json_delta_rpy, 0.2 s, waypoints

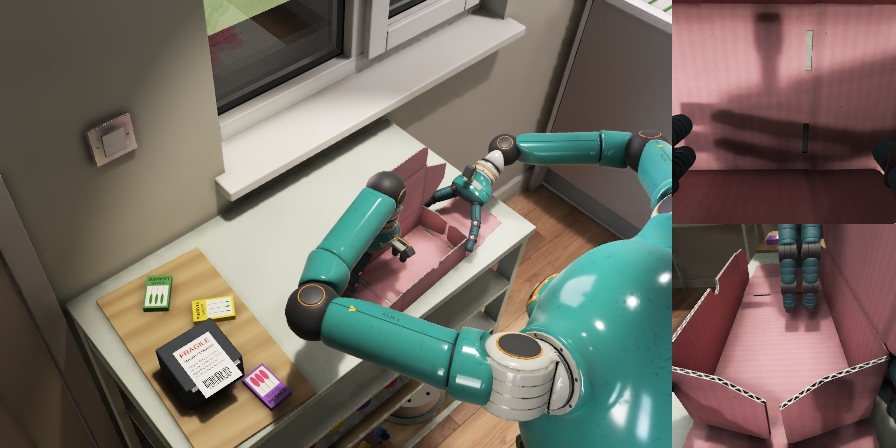R 481 -86 48, -9 93 -36, 100 9 -1, 126, tips 0 -80 143, 12 66 149, -12 66 147. L 489 98 41, 0 2 -100, -1 100 2, 120, tips 0 69 146, 12 -68 147, -12 -68 146. Base. Camera -142 800 1242, 49 -45 -75, -66 -75 2

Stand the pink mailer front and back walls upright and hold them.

{"right": {"position": {"x": -0.6, "y": -0.4, "z": -4.8}, "rotation": {"roll": -0.4, "pitch": -0.1, "yaw": -0.1}, "grip": 0.90, "thumb": {"thumb_x": 0.0, "thumb_y": 21.9, "thumb_z": 8.0}, "index": {"index_x": 0.0, "index_y": -17.0, "index_z": 4.1}, "middle": {"middle_x": 0.0, "middle_y": -24.1, "middle_z": 2.0}}, "left": {"position": {"x": 0.0, "y": 0.0, "z": -1.9}, "rotation": {"roll": 0.0, "pitch": 0.1, "yaw": 0.0}, "thumb": {"thumb_x": 0.0, "thumb_y": -0.1, "thumb_z": 0.1}, "index": {"index_x": 0.0, "index_y": 0.1, "index_z": 0.1}, "middle": {"middle_x": 0.0, "middle_y": 0.2, "middle_z": 0.3}}, "base": {"forward": 0.0, "left": 0.1, "turn_left": 0.0}}
